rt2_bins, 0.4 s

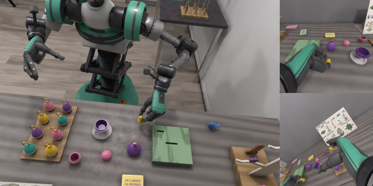R 536 -32 250, 36 87 -33, 93 -37 2, 96, tips 15 -12 123, 21 106 124, 4 106 125, -13 107 122, -28 104 102. L 550 348 68, 26 -49 -83, -88 -47 0, 6, tips 15 -32 124, 16 -61 126, 6 -44 69, -10 -40 61, -21 -40 55. Camera 979 367 750, -63 -7 -77, -21 97 9

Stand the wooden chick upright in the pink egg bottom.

0 128 128 128 128 128 128 0 128 128 128 128 128 128 128 128 128 128 128 128 128 128 128 151 108 140 126 128 132 255 128 128 128 128 128 128 128 128 126 128 128 126 127 127 126
